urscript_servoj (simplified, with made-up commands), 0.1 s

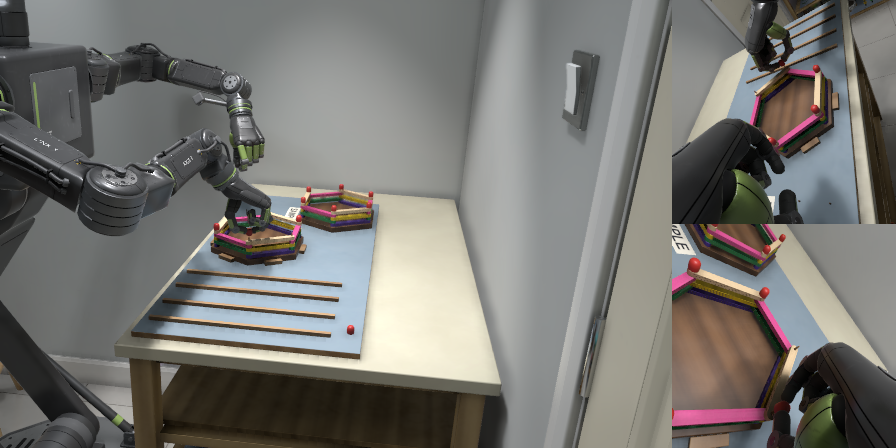R joints 68 13 -83 100 38 -75 57, 461 83 78, 1 -2 -100, 86 51 0, 2, tips 18 34 106, 18 57 109, 7 44 67, -10 42 60, -22 41 54. L joints 74 93 -81 111 117 -57 -52, 366 367 139, -1 -1 -100, -50 87 0, 8, tips 18 -31 106, 18 -64 108, 6 -43 74, -10 -40 66, -21 -39 59. Torso joints 432. Base. Camera 760 -1135 557, -9 94 -34, 99 11 5
right: servoj([1.1851, 0.2251, -1.4488, 1.7481, 0.6638, -1.3092, 0.9880])
right: rq_move(250)
right: set_thumb([0.018, 0.034, 0.106])
right: set_index([0.018, 0.057, 0.109])
right: set_middle([0.007, 0.044, 0.067])
right: set_ring([-0.010, 0.042, 0.060])
right: set_little([-0.022, 0.041, 0.054])
left: servoj([1.2837, 1.6217, -1.4095, 1.9425, 2.0374, -0.9981, -0.8991])
left: rq_move(234)
left: set_thumb([0.018, -0.031, 0.106])
left: set_index([0.018, -0.064, 0.108])
left: set_middle([0.006, -0.043, 0.074])
left: set_ring([-0.010, -0.040, 0.066])
left: set_little([-0.021, -0.039, 0.059])
set_torso([0.432])
set_base([0.000, 0.000, 0.0000])

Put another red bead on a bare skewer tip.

right: servoj([1.1800, 0.2254, -1.4524, 1.7442, 0.6582, -1.3053, 0.9872])
right: rq_move(254)
right: set_thumb([0.018, 0.036, 0.105])
right: set_index([0.019, 0.053, 0.107])
right: set_middle([0.006, 0.044, 0.067])
right: set_ring([-0.010, 0.042, 0.061])
right: set_little([-0.021, 0.041, 0.054])
left: rq_move(233)
left: set_thumb([0.018, -0.030, 0.106])
left: set_index([0.017, -0.064, 0.108])
set_base([0.000, 0.000, 0.0001])
